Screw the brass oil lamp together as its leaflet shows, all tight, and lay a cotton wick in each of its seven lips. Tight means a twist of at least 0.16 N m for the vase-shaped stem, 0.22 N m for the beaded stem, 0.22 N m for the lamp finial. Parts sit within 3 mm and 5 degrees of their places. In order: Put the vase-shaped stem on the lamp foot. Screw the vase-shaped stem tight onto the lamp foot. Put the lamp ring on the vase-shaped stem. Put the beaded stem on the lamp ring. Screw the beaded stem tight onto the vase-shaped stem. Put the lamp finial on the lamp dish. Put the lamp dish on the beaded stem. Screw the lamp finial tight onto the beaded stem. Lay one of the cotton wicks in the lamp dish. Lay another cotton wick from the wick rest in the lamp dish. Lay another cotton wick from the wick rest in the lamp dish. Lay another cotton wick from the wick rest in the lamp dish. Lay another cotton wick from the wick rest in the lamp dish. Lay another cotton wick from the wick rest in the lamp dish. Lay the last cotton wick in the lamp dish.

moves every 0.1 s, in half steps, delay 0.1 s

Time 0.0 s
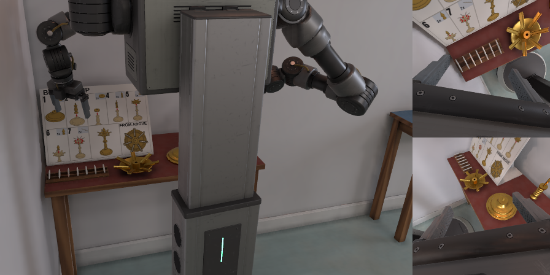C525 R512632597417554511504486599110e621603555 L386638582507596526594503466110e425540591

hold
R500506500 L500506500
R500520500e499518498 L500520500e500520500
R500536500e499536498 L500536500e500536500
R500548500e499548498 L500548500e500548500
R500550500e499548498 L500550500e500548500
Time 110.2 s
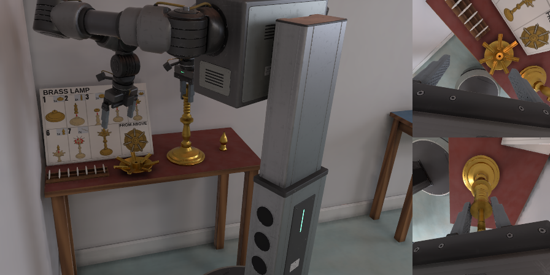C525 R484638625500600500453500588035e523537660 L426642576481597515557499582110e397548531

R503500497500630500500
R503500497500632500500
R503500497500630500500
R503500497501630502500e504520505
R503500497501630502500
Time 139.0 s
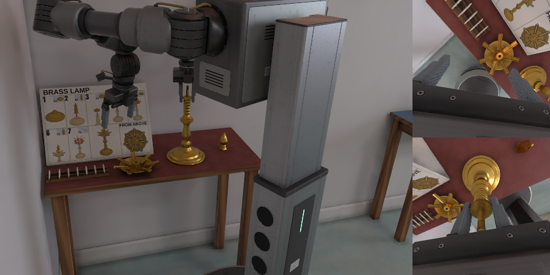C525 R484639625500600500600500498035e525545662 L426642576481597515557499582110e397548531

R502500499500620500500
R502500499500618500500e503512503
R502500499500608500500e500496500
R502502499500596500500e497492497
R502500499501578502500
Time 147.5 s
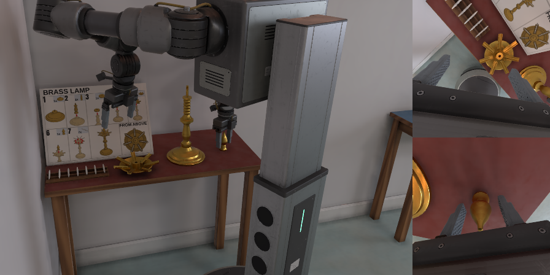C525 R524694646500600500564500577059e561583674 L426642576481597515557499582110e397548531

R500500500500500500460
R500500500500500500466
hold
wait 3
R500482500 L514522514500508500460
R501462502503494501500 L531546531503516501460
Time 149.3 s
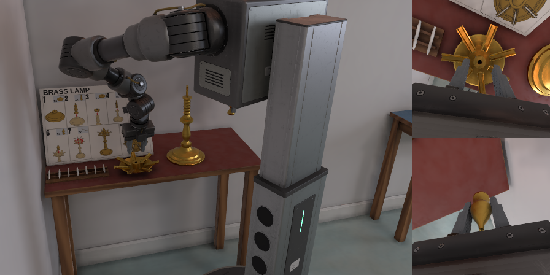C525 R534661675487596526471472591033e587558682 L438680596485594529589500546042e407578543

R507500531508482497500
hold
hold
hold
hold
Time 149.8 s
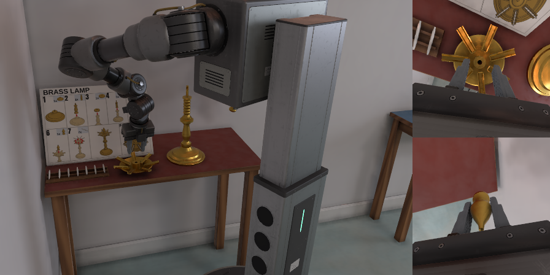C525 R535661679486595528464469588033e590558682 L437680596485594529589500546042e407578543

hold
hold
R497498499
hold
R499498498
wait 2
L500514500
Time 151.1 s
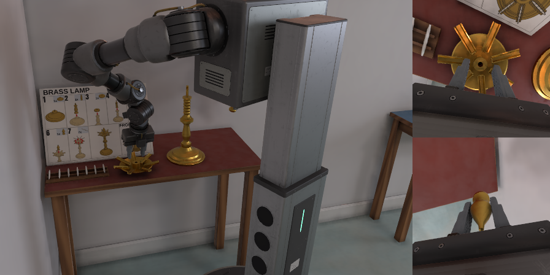C525 R534661678486595528464469588033e590558682 L437686596485594529589500546042e409582542

L499534503
L498526501
L499514498
L500504500
hold
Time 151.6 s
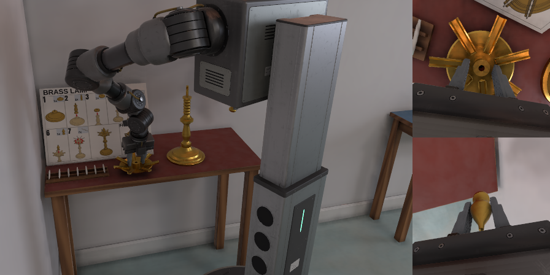C525 R534661678486595528464469588033e590558682 L437694597485594529589500546042e411587542

hold
L500500500500500500460
L500500500500500500460
L499500498500500500460
L499498498500500500463
hold
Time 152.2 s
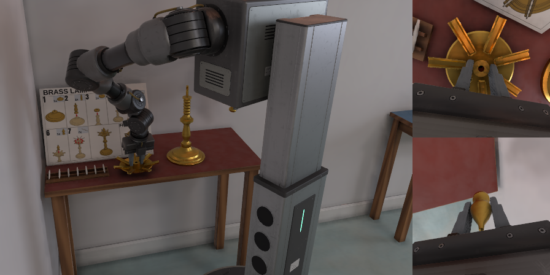C525 R534661678486595528464469588033e590558682 L437694597485594529589500546030e411587542

hold
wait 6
L499480498
L500458500
L501422504
L505392502500502500500e477430508
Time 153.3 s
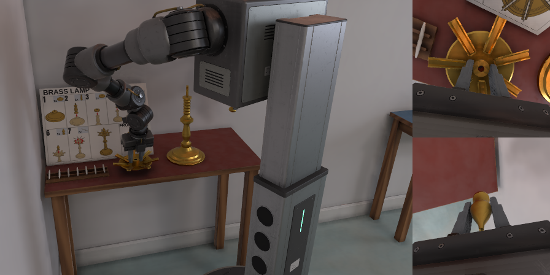C525 R534661679486595527464469588033e590558682 L437687597485595529589500546030e409583542

L509368507e476410515
L514360510500504500500e485402523
L520358514500504500500e494396530
L526358518500506500500e504392535
L534360524500506500500e513390540
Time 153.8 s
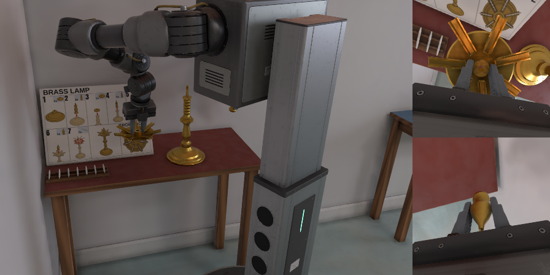C525 R534661679486595527464469588033e590558682 L440657599486595529590500544030e405564546

L542364527500506500500
L552368532500506500500
L562372535500506500500e546390549
L574382539500506500500e568380558
L584390544501506502500e579386558
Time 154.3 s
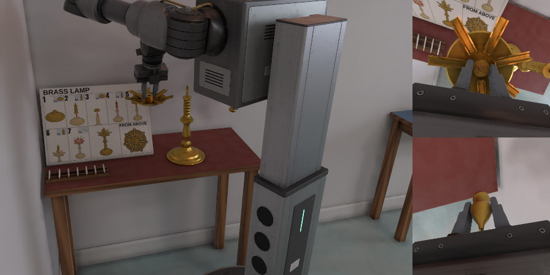C525 R534661678486595528464469588033e590558682 L451625606487595530592500539029e411538556

L597402550e588408561
L603418554500504500500e593426557
L604442558e606432557
L600466557e605452555
L579502546e580492550
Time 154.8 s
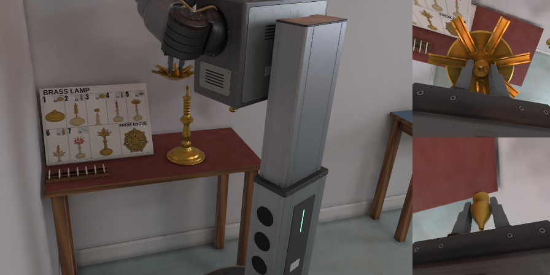C525 R534661679486595528464469588033e590558682 L475606619488595530593501536029e433516571

L552530532e551524541
L523546515e523536528
L504542505e508530516
L497524497
L499506496
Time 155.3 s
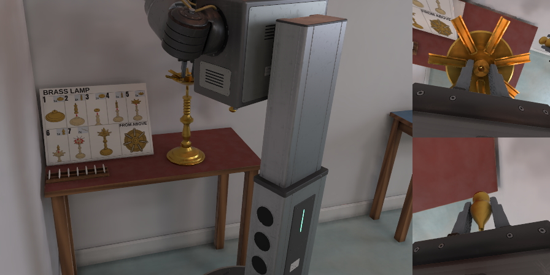C525 R534661679486595527464469588033e590558682 L484614626488595530593500536029e445519580

hold
hold
hold
R499498498 L498504501499500498500
L498510501
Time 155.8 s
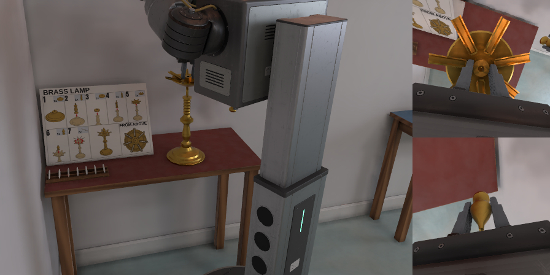C525 R534661679486595527464469588033e590558682 L484615626488595530593500536029e445520580

L498514501497500499500
L499512498
L501506497
hold
hold
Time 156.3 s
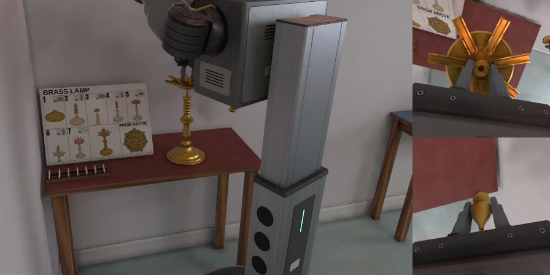C525 R534662678486595527464469588033e590558682 L484618626489595529593500536029e445523581

hold
L499512498
L499528498
L501538497
L502534499
L501528497
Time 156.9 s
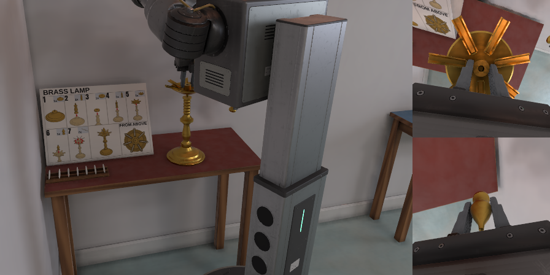C525 R534662678486595527464469588033e590558682 L484624626489595529593500536029e445527582

L501518497
L501508497
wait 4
L500500500500500500513
hold
hold
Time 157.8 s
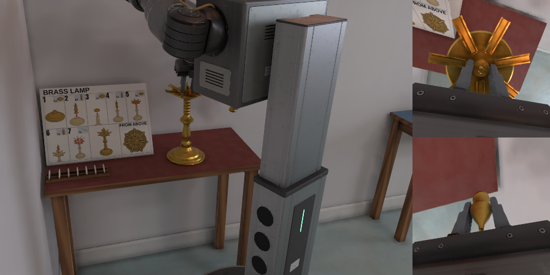C525 R534661678486595528464469588033e590558682 L484628626489595529593500536029e445531583

hold
L499500498
hold
hold
hold
L500474500
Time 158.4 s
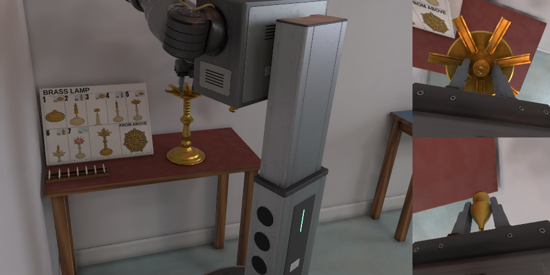C525 R534661678486595528464469588033e590558682 L484628626489595529593500536042e445531583

L497442499502498499500
L490406495502494499500
L476388487502490499500e484412461
L451394477502488499500e466416447
L424422468502488499500e442440436
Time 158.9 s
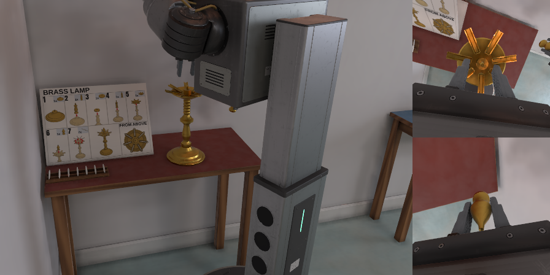C525 R535661678486595527464469588033e590558682 L479606624487595530591499541042e441514575

L397468457499486498500e419478430
L378506451501484497500e405506426
L371540449501482497500
L376560452501484497500
L384578455502484499500
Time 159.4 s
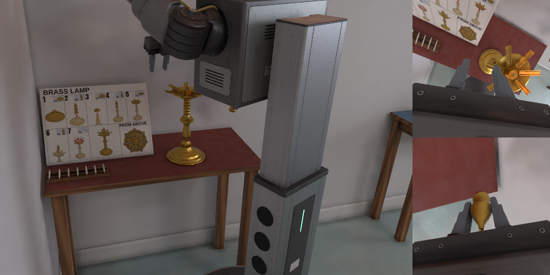C525 R534661678486595528464469588033e590558682 L454607614486594530586497552042e423514561

L390588461504484499500
L397598468504484499500
L408598474502486499500e453574453
L432586484502490499500
L456566495503492501500
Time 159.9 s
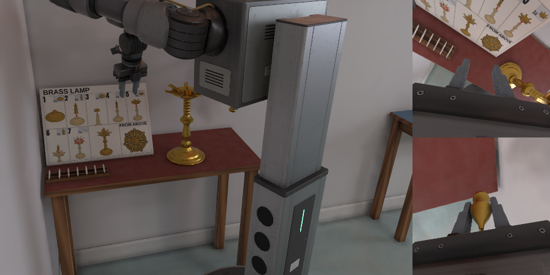C525 R534661678486595528464469588033e590558682 L429629606484594529578495562042e406533546

L481536501
L494512502
L500500500500500500500
hold
hold
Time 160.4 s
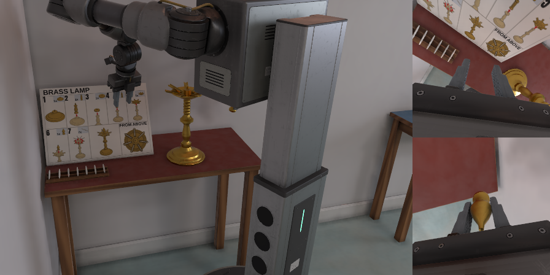C525 R534661678486595528464469588033e590558682 L425636606482594529577494564042e403540544

R499472496501492497500
R497442491500482494500
R487408481498468490500
R478392470499458485500
R468382459498450482500e455412499
